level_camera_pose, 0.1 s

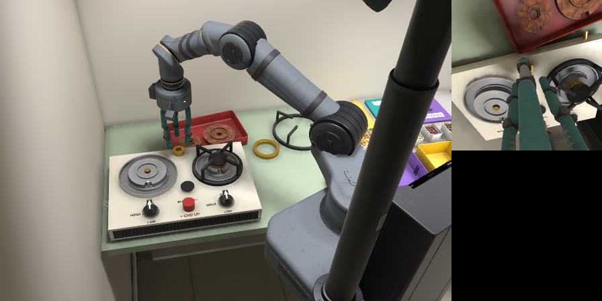R -140 868 1012, 0 100 0, 76 0 65, 48. Base. Camera 987, 1 67 74, 100 -1 0
R465717503500600500576500565048 B500500500

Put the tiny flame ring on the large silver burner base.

R465723503500600500576500565048
